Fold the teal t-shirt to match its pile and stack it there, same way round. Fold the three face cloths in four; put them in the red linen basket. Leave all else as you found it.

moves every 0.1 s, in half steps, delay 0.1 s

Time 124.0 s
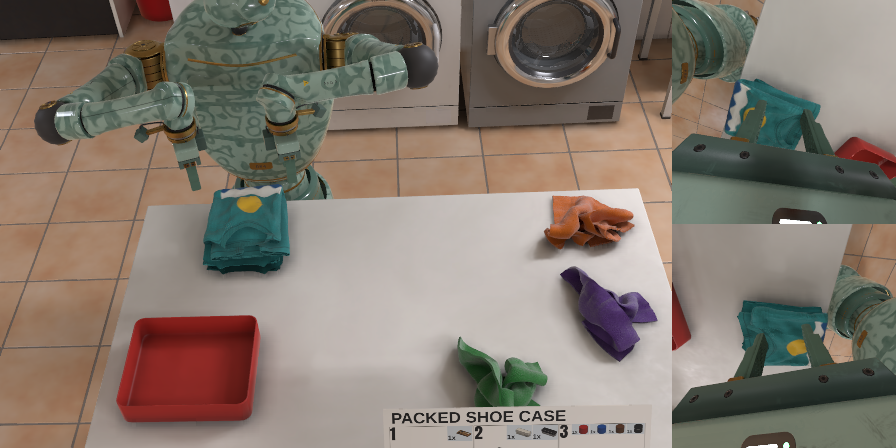C545 R390817606500600500474500597045e321777619 L444816607500600500519500402047e515757621

R483560475500524500500 L512562456498518501495
R483560475500522500500 L513560458498516501500
R483562475500522500495 L512560456498516501500
R483562475498524501500 L511562455498518501500
R489554481498518501500 L506556467498514501500
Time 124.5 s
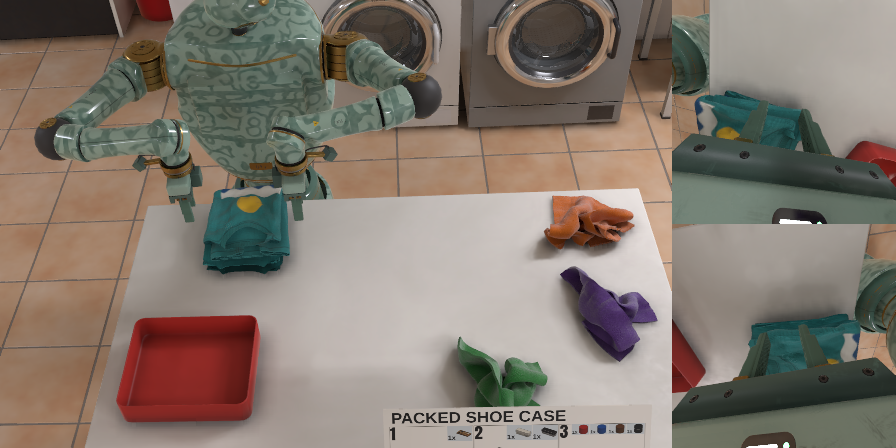C545 R385834599500600500496500600040e317789620 L448834595500600500503500400042e516772616

R498544492 L501544486
R504538500 L495536498499500498497
R505536502500500500500 L492536502500500500497
R504538500 L494538501
R505538502 L496536500
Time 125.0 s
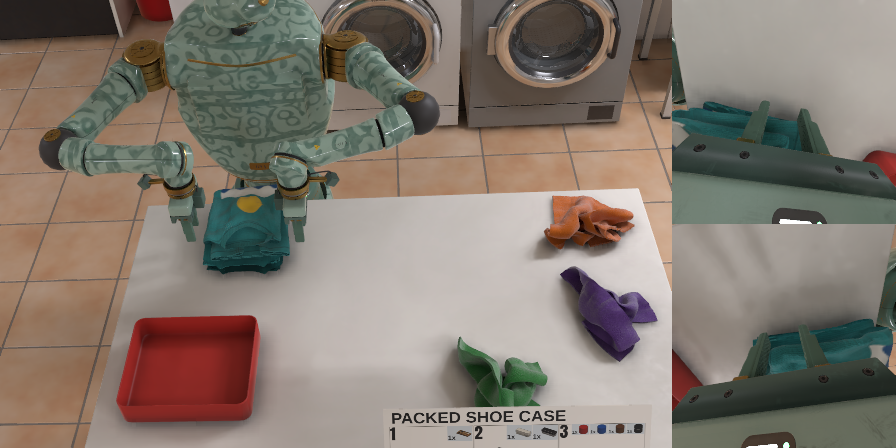C545 R384846597500600500502500600040e316797621 L447846591500600501498501400039e515782614

R505528502 L491526500
R505512502 L489512501
R505502502 L489502501
R505498502 L489498501
R504498502 L487498501
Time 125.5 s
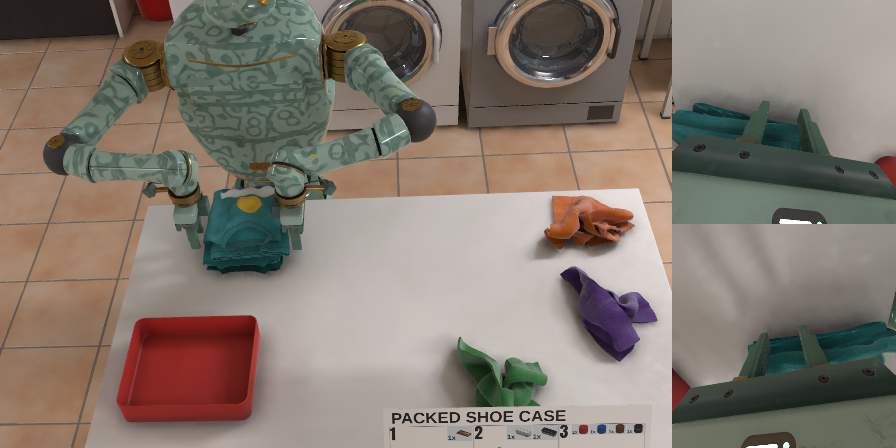C545 R386851597500600500502500600040e318800620 L445851591500600500498500400039e513786613

R503498501 L487498501
R504498500 L487498501
R505498502 L489498501
R505498502 L489498501
R505500502 L488500500
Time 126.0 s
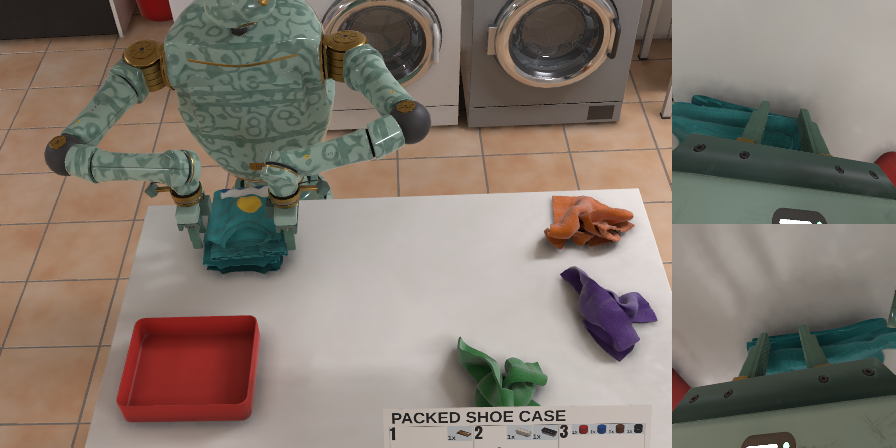C545 R387851597500600500502500600040e319800620 L442851591500600500498500400039e510785611

L487500501
R504500502 L487500501
R504498502 L491498500
R503498501 L497498502
hold
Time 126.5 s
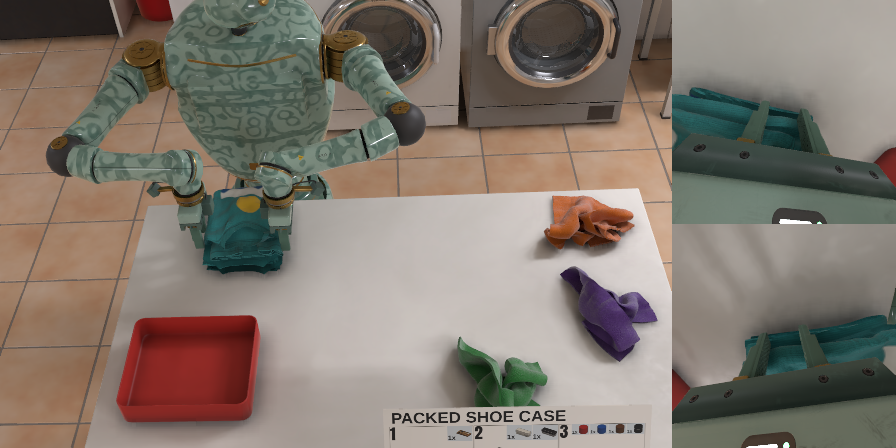C545 R388851597500600500502500600040e320801619 L439851591500600500498500400039e508785610

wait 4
R498498501
hold
hold
hold
R491494500 L512494500
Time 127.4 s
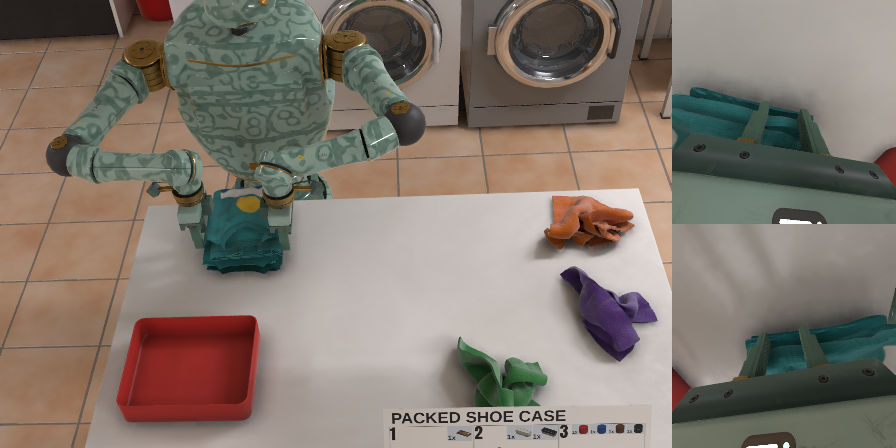C545 R388851597500600500502500600040e319800619 L439851591500600500498500400039e508785610

R482488501 L523490501
R478486501 L529486502
R478482501 L529484502
R485466502 L525466504499496498500
R491448500 L521448509499494498500
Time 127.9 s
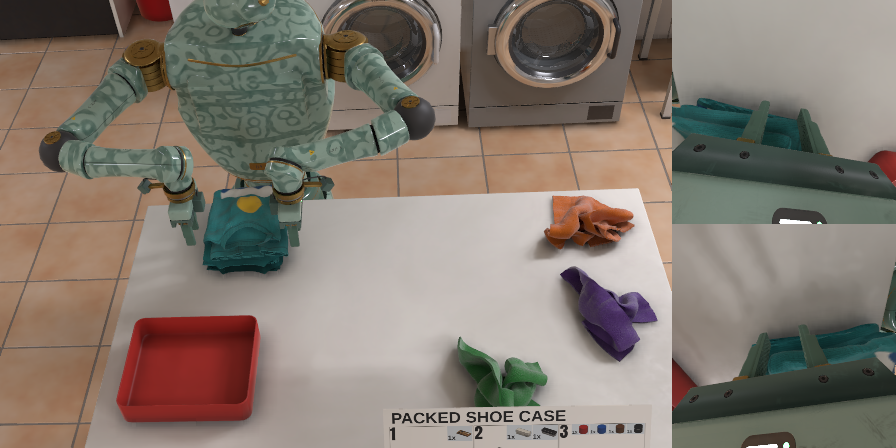C545 R383848597500600500502500600040e316798621 L445848591500600500499500400039e513784612

R492438502 L519440510500492500500
R492438502 L519440510500492500500
R494440501 L518438508502492499500
R494440501500500500510 L518438508502492499511
R502440503 L517440513500484500500
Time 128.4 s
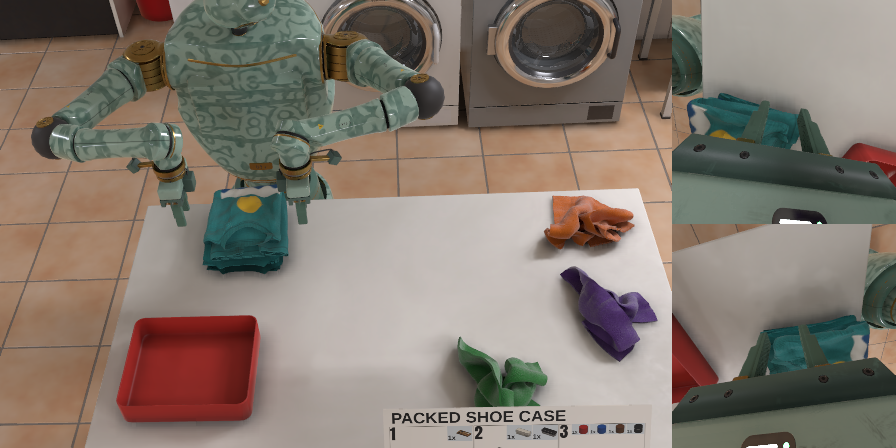C545 R381831597500600500502500600043e314789622 L450831593500600500506500400039e518774617

R512442505500500500510 L517444518500476500516
R518442504 L517444518502472499500
R518444504500500500510 L517444518502470499510
R516444505 L517442518499470498500
R517442506500500500510 L518442520499472498510
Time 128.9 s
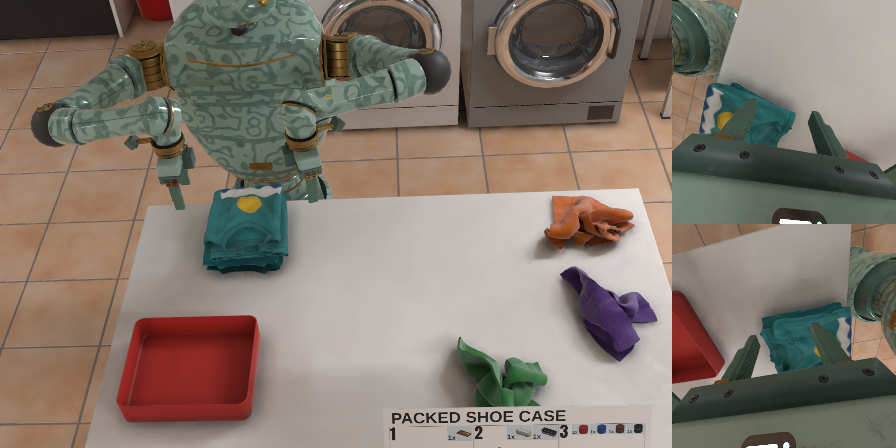C545 R385815597500600500502500600070e318779620 L455815598500600500530500405070e522762624

R517442506 L517442518502472499500
R516446505 L514448517502474499500
R511468503 L509468511500484500500
R503490501
L500498500
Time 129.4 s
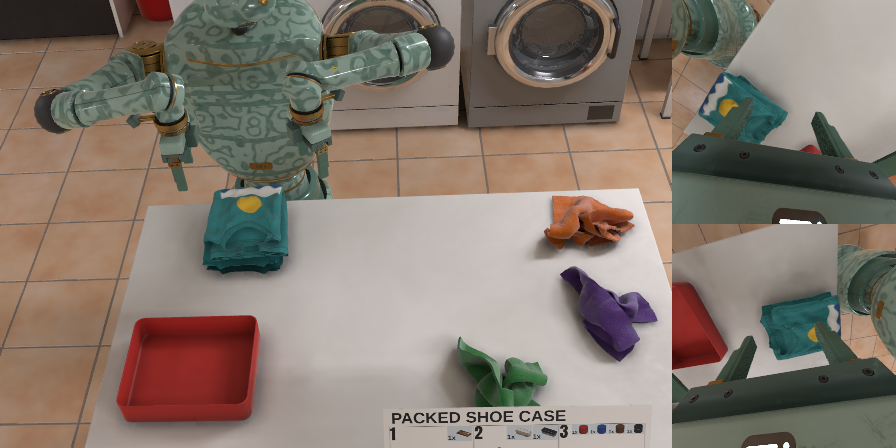C545 R389803598500600500502500600080e323770620 L458803602500600500549500413080e524753631

hold
hold
hold
B500502500
B501508500
